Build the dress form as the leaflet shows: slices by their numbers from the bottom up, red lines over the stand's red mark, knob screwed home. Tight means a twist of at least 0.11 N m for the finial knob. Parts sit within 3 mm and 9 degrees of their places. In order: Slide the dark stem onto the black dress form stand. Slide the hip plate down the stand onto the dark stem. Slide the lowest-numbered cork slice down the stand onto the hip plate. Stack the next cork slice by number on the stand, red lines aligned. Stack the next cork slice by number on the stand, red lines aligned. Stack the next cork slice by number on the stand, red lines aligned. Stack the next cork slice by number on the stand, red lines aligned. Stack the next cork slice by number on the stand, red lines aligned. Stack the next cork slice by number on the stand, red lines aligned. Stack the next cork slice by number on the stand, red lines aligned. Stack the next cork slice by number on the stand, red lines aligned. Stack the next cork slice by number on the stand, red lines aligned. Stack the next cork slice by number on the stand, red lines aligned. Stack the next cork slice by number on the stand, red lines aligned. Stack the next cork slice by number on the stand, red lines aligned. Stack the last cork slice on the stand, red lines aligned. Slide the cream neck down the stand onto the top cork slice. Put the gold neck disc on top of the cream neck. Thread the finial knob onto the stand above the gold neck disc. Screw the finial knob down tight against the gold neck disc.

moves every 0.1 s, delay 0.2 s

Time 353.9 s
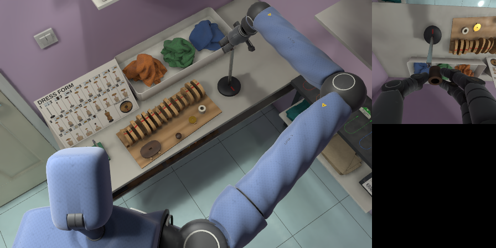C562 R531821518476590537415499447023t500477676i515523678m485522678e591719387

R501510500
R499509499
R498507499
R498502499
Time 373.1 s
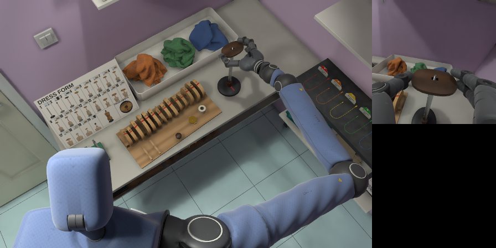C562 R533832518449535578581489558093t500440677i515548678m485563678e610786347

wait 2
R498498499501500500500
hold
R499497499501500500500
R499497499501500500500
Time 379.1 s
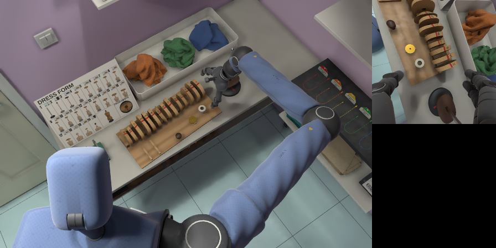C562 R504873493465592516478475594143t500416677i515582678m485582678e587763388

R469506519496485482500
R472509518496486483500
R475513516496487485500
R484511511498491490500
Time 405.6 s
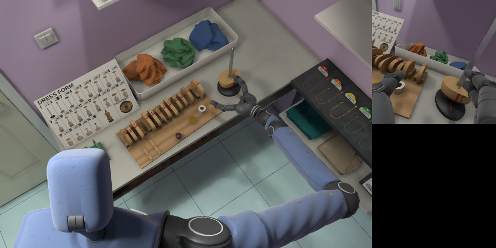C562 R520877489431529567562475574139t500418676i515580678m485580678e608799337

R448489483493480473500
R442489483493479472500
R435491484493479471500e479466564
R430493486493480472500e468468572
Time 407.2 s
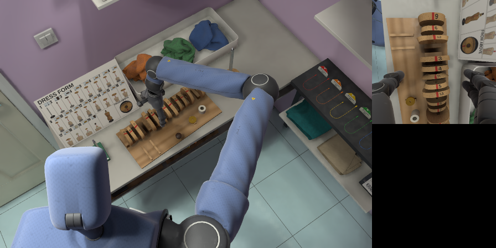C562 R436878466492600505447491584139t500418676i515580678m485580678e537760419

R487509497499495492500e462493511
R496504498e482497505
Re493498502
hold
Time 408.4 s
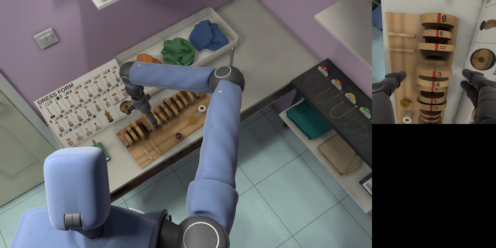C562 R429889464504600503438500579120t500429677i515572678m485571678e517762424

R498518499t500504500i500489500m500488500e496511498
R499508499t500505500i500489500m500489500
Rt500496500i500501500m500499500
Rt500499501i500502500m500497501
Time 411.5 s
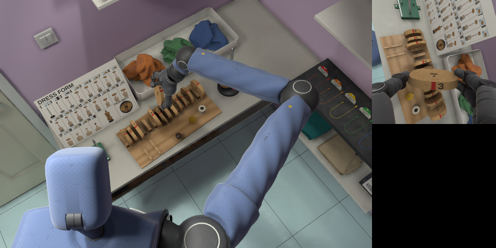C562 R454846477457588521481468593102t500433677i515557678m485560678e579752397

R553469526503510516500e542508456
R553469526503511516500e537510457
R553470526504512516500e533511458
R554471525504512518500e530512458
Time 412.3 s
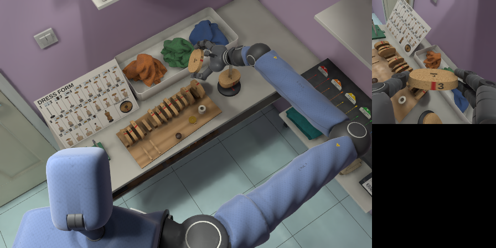C562 R496823499433560544526464589102t500433677i515557678m485560678e606757368

R550496521507521528500e509545459
R544502519507520528500
R540508517507519527500
R535515515506518525500
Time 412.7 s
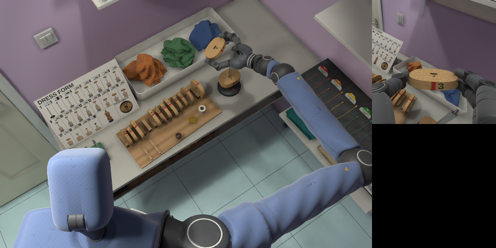C562 R517818509431530565561475576102t500433677i515557678m485560678e613771351

R529520513506516521500
R520522510505512516500
R511518505503508510500e488527498
R504510502
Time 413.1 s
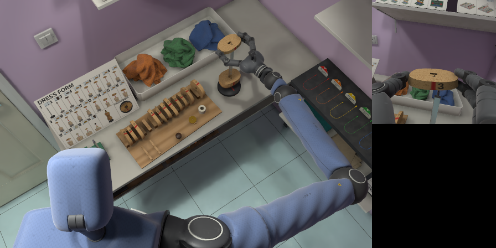C562 R531824517441505581581494559102t500433677i515557678m485560678e610790343

R500503500501502502500
hold
R498499499501501500500
hold
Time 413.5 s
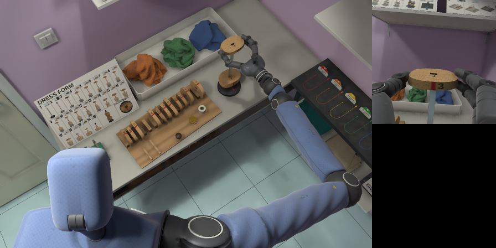C562 R534828518445500584584499555102t500433677i515557678m485560678e607797342

hold
R499499499
hold
R499500499
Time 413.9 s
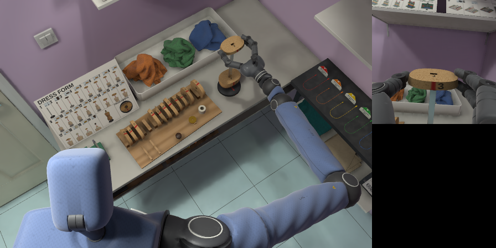C562 R534828518446500584584498554102t500433677i515557678m485560678e607797342

R499502500501501501500
R500503500
R499504500
R499503500
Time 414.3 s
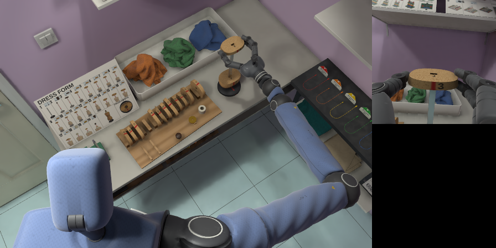C562 R534829518446499584584499554102t500433677i515557678m485560678e607798342

R498504499
R498503499
R498503499
R498503499
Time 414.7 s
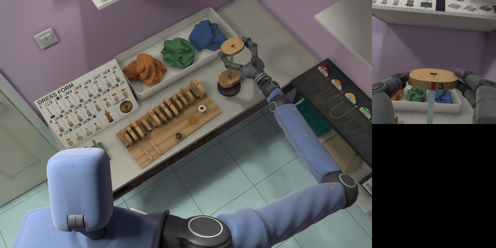C562 R534832518446498584584499554102t500433677i515557678m485560678e606800342

R499504499
R499504499
R499504499
R499504499
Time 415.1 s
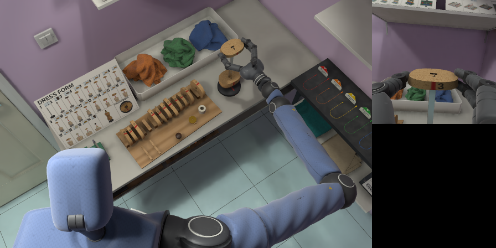C562 R534834518446498584584499554102t500433677i515557678m485560678e605801342

R499504499
R498503499
R498502499
hold
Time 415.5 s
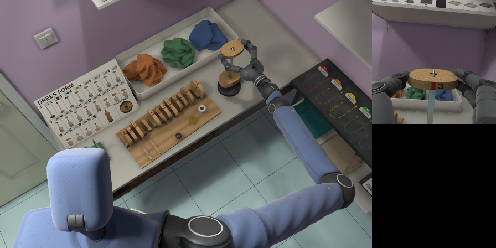C562 R534836518446498584584499554102t500433677i515557678m485560678e604802342

hold
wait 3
R499497499
hold
hold
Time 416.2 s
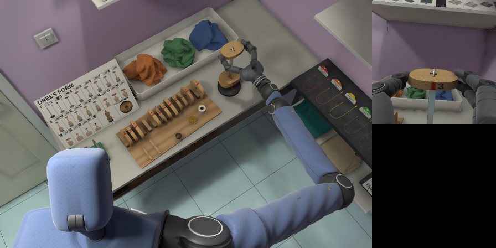C562 R534837518446498584584499553102t500433677i515557678m485560678e604802342

hold
R498505499
R498513499e494506504
R499527499e490512506
R499537499e485518507
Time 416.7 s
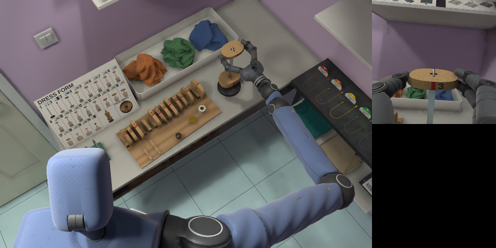C562 R534838518446499584584499554102t500433677i515557678m485560678e603803342

R498546499e481523508
R498546499e480523508
R498548499e478524509
R499546499e476524510
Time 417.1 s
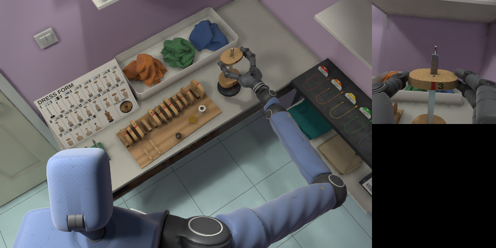C562 R534852518446498584584499554102t500433677i515557678m485560678e599808344

R498546498e475524510
R498543499e475523511
R498536499e477520510
R499527499e481515508
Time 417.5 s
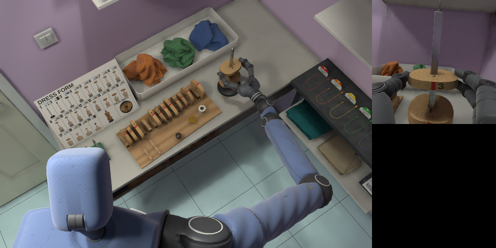C562 R534874518446498584584499554102t500433677i515557678m485560678e588820348

R499515499
R499506499t500509500i500495499m500490500
hold
hold
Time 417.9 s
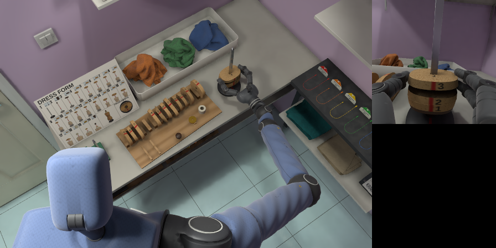C562 R534885518446498584584499554102t500433677i515557678m485560678e583824349

hold
R499500498t500504500i500498500m500495500
R500500497t500500501i500500501m500500501
R500500496t500499500i500502500m500501500
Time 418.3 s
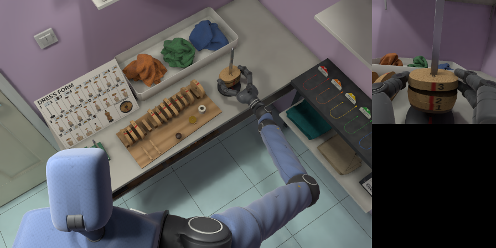C562 R534885518447498584585498553102t500434676i515557678m485560678e583824349

R501500496t500497500i500503500m500502500
R501499496t500496500i500504500m500503500
R501498495t500493500i500511500m500507500
R503496491t500497500m500507500
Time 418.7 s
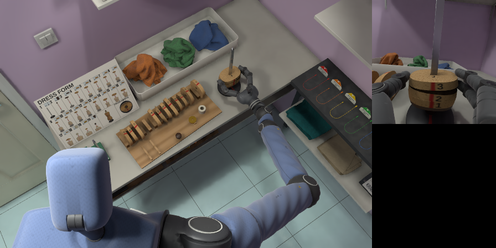C562 R535886517447498585585498553107t500432677i515559678m485563678e584824348

R506493486t500500499i500506500
R508488476500498498500t500502500m500501500
R506483467499495494500
R498477460498491488500m500499500e542461479
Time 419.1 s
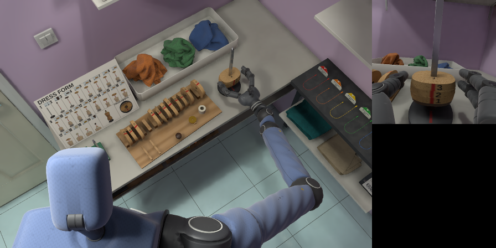C562 R537885513447499585585498553119t500428676i515569678m485570678e589822343

R485474457497487483500e545448485
R469476459496484479500e539443495
R455481464495481476500e529446505
R444487472494479473500e515461514
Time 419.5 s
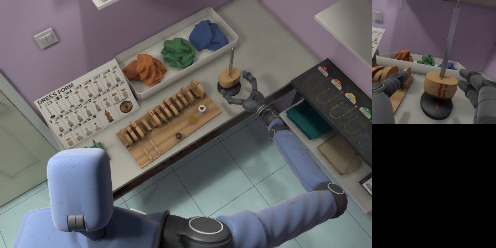C562 R534876497437512577576485564118t500429677i515569678m485570678e607803335

R439492479494478471500e502480521
R437495485494477471500e491491532
R439497489494477471500e485486547
R440498491493478470500e479476562
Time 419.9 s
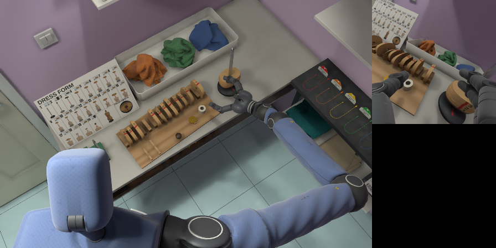C562 R512873485429541557546466582118t500429677i515569678m485569678e609793342

R438499492493478469500e471470574
R438499492493478470500e462470579
R441498492494480471500e454471579
R444498492494481473500e446472577
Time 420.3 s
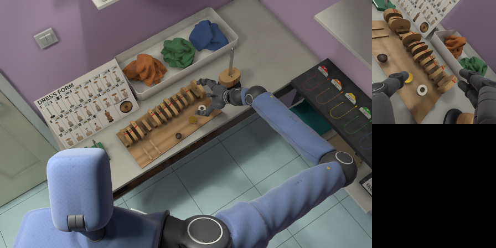C562 R491875480437568537510460591117t500429677i515569678m485569678e602786360

R448499493494483475500e441473572
R452499494495484477500e437474567
R454499494496485478500
R455500494496486478500
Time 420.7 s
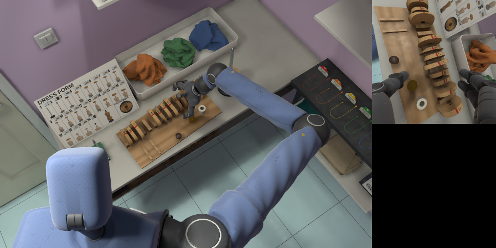C562 R467876476462591516469471591117t500429677i515569678m485569678e576773394

R456501494496487479500
R456502494496487480500
R458505494497488483500e423480539
R462508494498490485500e426471534
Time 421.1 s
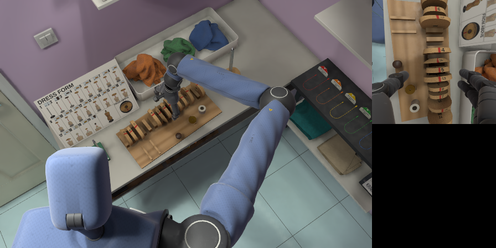C562 R451877473486599507446487583117t500429677i515569678m485569678e547766413

R473509496498494489500e440472525
R484507497499497494500e463481514
R495504499e485493505
Re496498501
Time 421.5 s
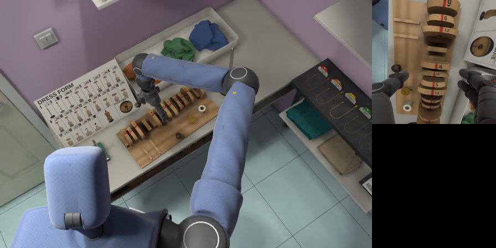C562 R438881470503600504435499576117t500429677i515569678m485569678e527758422

hold
hold
hold
hold
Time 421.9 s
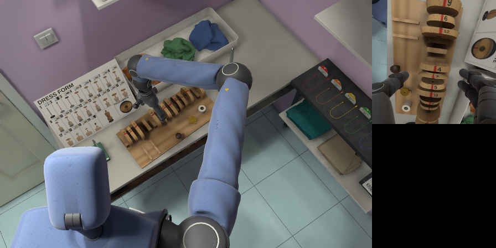C562 R437882470504600503435500576117t500429677i515569678m485569678e523755423

hold
R499500498
hold
hold
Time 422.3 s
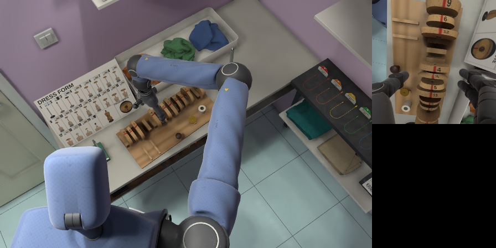C562 R437882470504600503435500576117t500429677i515569678m485569678e523755423

hold
R499508499t500502500i500498500m500498500
R499519499500499500500t500506501i500496501m500495501
R499531499t500502500i500498500m500498500
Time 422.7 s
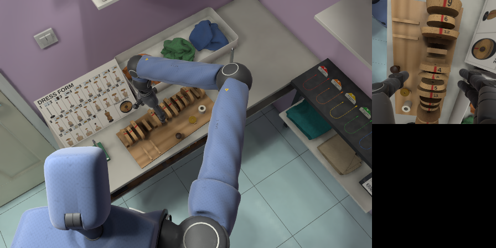C562 R437883470504600503435500576117t500429677i515569678m485569678e523755423

R499536500501499500500t500499500i500501500m500501500
R499531499m500502500
R499520498
R499508499
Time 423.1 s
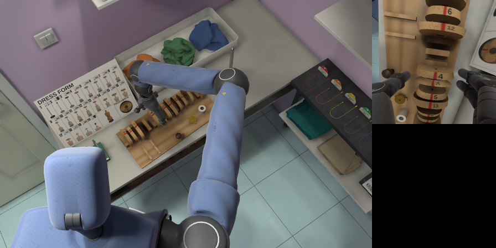C562 R437894470504600503434500575112t500432677i515567678m485567678e521763422

hold
R499498499
hold
hold
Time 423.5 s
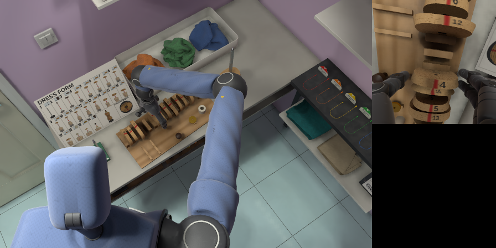C562 R437900470504600504434500575115t500430677i515568678m485568678e520767422

hold
R498499500t500510500i500492500m500493500
R497499501t500513500i500489500m500489500
Ri500489500m500489500e496498501
Rt500499500i500488500m500501500
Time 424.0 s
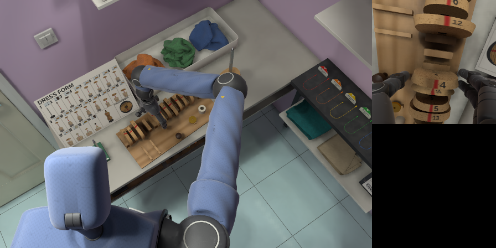C562 R437900470504600504434500575106t500435677i515564678m485565678e520767422

R499498499t500496500i500501500m500499500
Rt500501500i500501500m500497500
Rt500505500i500502500m500495500
Rt500504500i500497500
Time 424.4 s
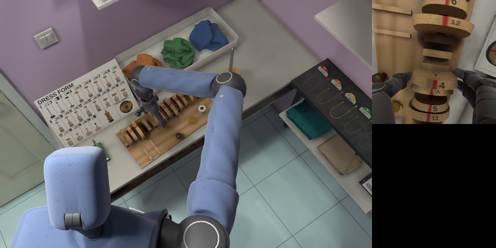C562 R437900470504600504434500575100t500436677i515556678m485562678e519766422

Rt500507500i500493500m500492500
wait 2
Rt500507500
R498498499
R498496499
R498492499
R498483499
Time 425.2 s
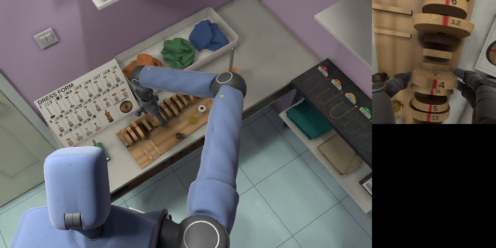C562 R437900470504600504434500575097t500438677i515556678m485559678e519766422

R499474499
R501462500500501502500
R505454501501503504500e525475498
R514446506502507509500
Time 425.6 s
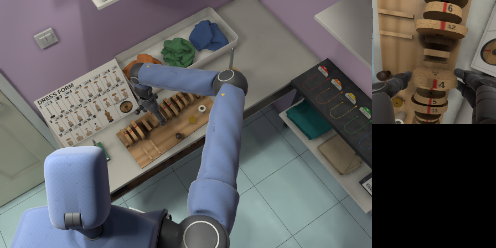C562 R436892470504600504434499575097t500438677i515556678m485559678e523761422

R522446509502510514500e562479482
R529450513503513518500e572482474
R530457514503514520500e572492468
R532461515503514521500e571503462
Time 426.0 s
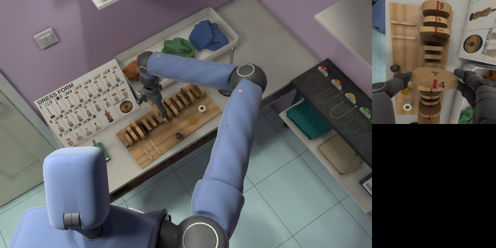C562 R441873472493599507441490580097t500438677i515556678m485559678e539753419

R536462517503514521500e570509456
R542461519504514521500e568510451
R547461521504514521500e563511449
R551462522504513521500e557512448
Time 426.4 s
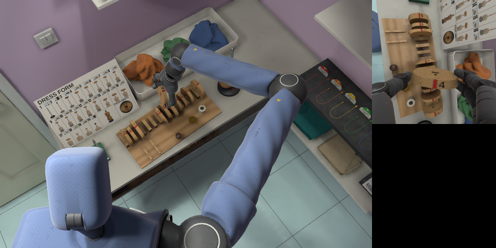C562 R456854481465592516467471590097t500438677i515556678m485559678e574751401

R552463523504513520500e549513450
R553462524505514520500e544513450
R553466523505515522500e539518450
R555470522505517524500e536525447
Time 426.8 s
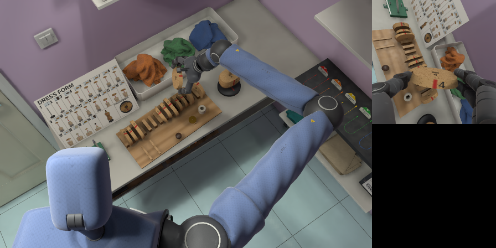C562 R474840490447580527490462592097t500438677i515556678m485559678e591754386

R557476522506519528500e532533444
R559481522507521530500
R558486521507521531500
R555490520508521530500
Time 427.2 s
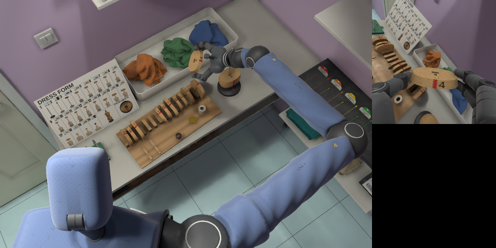C562 R498826502431554548530461587097t500438677i515556678m485559678e609765361

R551498519508521529500e503547463
R548505519507521528500
R540511517506518525500
R532518514506515521500
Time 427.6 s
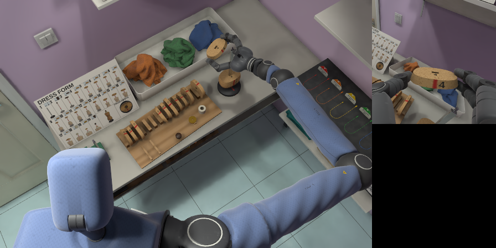C562 R521822511433522571566475570097t500438677i515556678m485559678e612782346

R522519510505512515500
R512516505503507508500
R504508501502504504500
hold
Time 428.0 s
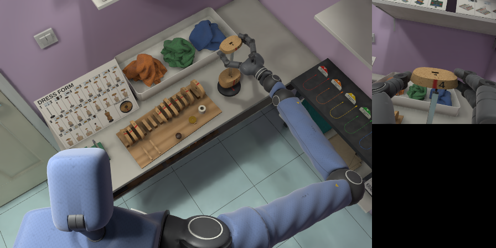C562 R533827518444502583582491556097t500438677i515556678m485559678e607796342

hold
hold
hold
R499499500
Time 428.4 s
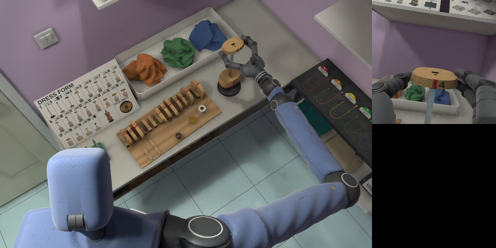C562 R534829518445500584584492554097t500438677i515556678m485559678e607798341

R498501500
R498502500
R498503499
R498503499
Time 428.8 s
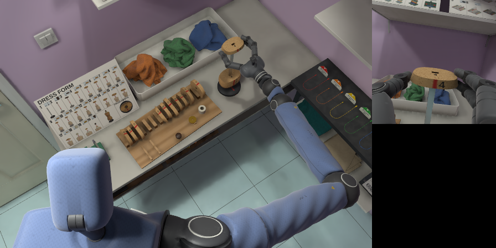C562 R534829518446500584584492554097t500438677i515556678m485559678e606798342

R498503499
R498503499
R499503499
R499504499
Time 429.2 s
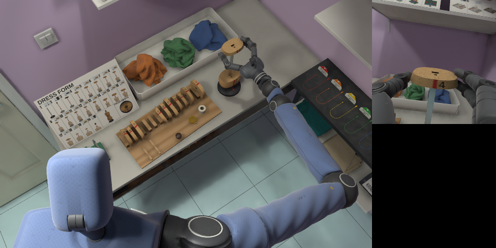C562 R534832518446500584584492554097t500438677i515556678m485559678e606799342

R499504499e498501504
R498504499
R499503499
R498504499
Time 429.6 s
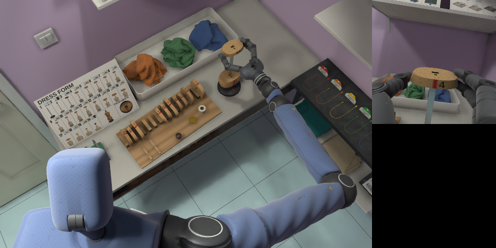C562 R534834518446500584584492554097t500438677i515556678m485559678e605800342

R499504499
R498503499
R499503499
hold
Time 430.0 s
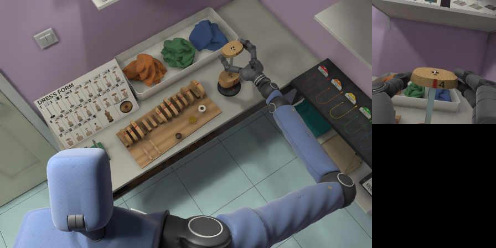C562 R534836518446500584584492554097t500438677i515556678m485559678e604801343

R499500499
hold
hold
R498506499
R498515499
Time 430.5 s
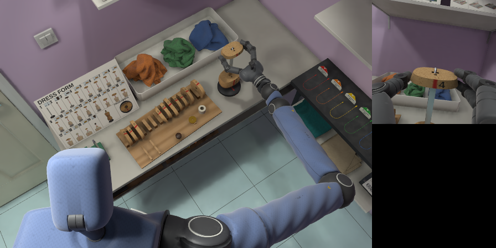C562 R534837518446500584584492554097t500438677i515556678m485559678e604802342

R498531499
R499542499e483520508
R498551499e479523510
R499553499500500500500e477525511
